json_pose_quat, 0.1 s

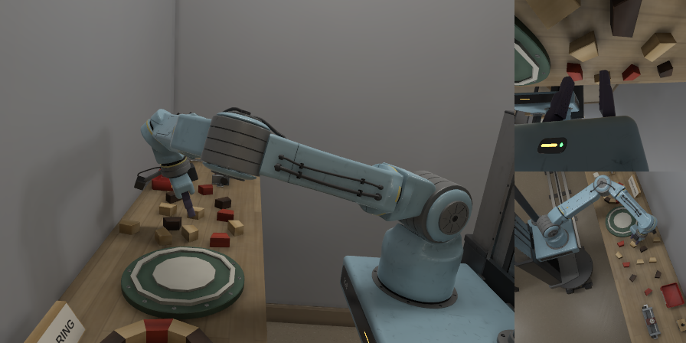R 560 -204 933, -29 -12 -95, 32 -95 2, 40. Camera 426 729 1315, -3 -96 -29, -100 1 8
{"arm": {"position": [0.560, -0.204, 0.933], "rotation": [0.036, 0.974, 0.160, -0.155], "gripper": 0.040}}

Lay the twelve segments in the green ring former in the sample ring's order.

{"arm": {"position": [0.557, -0.201, 0.932], "rotation": [0.020, 0.988, 0.107, -0.106]}}
